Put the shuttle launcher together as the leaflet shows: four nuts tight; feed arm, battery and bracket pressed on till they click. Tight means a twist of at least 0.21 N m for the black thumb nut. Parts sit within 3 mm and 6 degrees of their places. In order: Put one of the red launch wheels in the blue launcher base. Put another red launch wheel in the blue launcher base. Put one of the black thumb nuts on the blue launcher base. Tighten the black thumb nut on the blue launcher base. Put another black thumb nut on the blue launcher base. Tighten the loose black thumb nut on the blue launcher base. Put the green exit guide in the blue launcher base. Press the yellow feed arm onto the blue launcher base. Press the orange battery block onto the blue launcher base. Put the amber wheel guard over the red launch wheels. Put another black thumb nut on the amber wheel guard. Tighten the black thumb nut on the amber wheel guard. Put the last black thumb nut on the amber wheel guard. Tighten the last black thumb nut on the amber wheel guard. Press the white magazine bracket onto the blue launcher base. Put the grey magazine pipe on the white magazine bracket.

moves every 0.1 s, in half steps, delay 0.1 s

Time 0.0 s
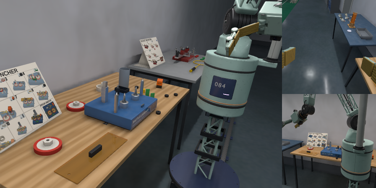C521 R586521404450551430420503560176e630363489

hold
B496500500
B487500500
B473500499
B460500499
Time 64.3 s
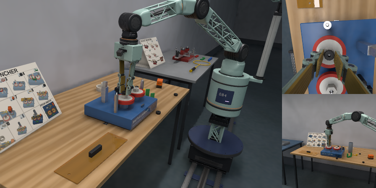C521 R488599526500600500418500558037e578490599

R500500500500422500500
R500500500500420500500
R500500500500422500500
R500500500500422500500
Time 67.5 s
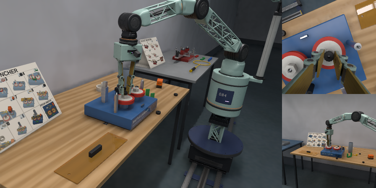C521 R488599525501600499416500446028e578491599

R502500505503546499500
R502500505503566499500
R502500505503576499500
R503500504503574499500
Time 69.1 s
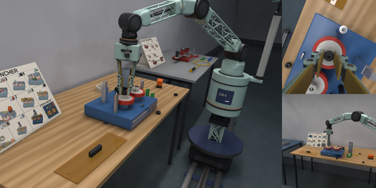C521 R488599525500600499401500514028e578490599

hold
R500500500500504500516
hold
hold
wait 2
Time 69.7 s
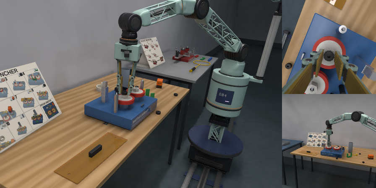C521 R488599525500600499401500515034e578490599

hold
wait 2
R500490500
R502480501
R501464503500496500500
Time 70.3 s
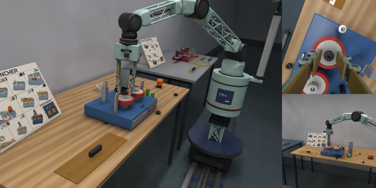C521 R488599526500600499401500516044e578490599

R501456507500490500500
R502452519501480498500
R504454531501468498503
R504468545500454500500
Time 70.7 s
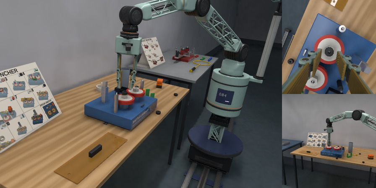C521 R488590527500600499400500509044e579486601

R506482555500444500500
R507492562501436498500
R507496566501430498500
R509498567501428498500
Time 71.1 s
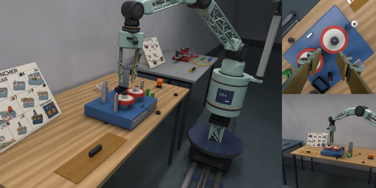C521 R489586538500600499405500470047e582475608

R509498567502430501500
R509500567502430501500
R510498570503428499500
R509498567503428499500
